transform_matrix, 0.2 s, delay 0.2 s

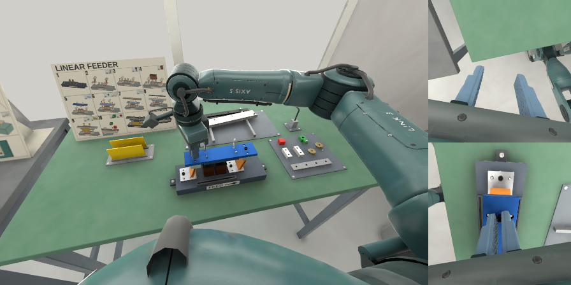R 428 -19 136, -1 -1 -100, 96 28 -1, 8. L 329 413 233, 1 0 -100, -43 -90 -1, 45. Base. Head -11 45. Camera 109 -16 492, 69 -14 -71, -19 -98 0
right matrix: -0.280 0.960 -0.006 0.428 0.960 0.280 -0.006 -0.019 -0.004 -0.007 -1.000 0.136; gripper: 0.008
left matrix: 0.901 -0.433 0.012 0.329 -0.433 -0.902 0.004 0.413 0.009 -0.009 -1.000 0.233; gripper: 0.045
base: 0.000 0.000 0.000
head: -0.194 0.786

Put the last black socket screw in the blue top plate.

right matrix: 0.524 0.852 -0.002 0.428 0.852 -0.524 -0.005 -0.018 -0.005 0.001 -1.000 0.135; gripper: 0.000
left matrix: 0.901 -0.433 0.012 0.329 -0.433 -0.901 0.004 0.413 0.009 -0.009 -1.000 0.233
